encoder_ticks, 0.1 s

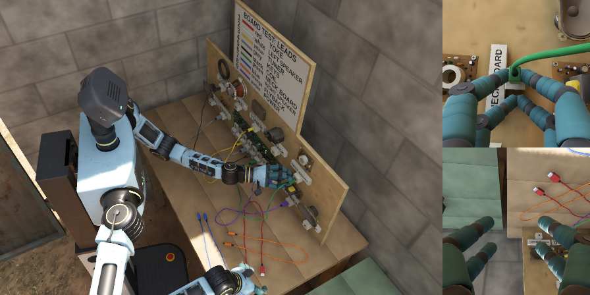R joints 98 111 -110 130 80 -47 -90, 408 -385 206, 54 20 -82, -34 94 0, 50, tips 19 -33 131, 19 33 131, -19 33 131, -19 -33 131. L joints 25 3 -44 80 -59 -24 78, 645 -44 233, 94 -33 3, 2 -3 -100, 6, tips 19 10 129, 19 -13 131, -19 -3 130, -19 6 130. Torso joints 767. Base. Camera 218 -777 1318, 15 65 -75, 97 -22 0
3158,3316,796,3526,2954,1514,1019,50,19,-33,131,19,33,131,-19,33,131,-19,-33,131,2337,2081,1550,2964,1381,1773,2932,6,19,10,129,19,-13,131,-19,-3,130,-19,6,130,767,0,0,2048

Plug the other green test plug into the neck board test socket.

3158,3315,795,3526,2954,1514,1019,50,19,-33,132,19,33,131,-19,34,131,-19,-34,131,2337,2082,1550,2965,1384,1770,2929,0,18,-15,114,20,26,104,-19,33,100,-19,-31,101,767,0,0,2048
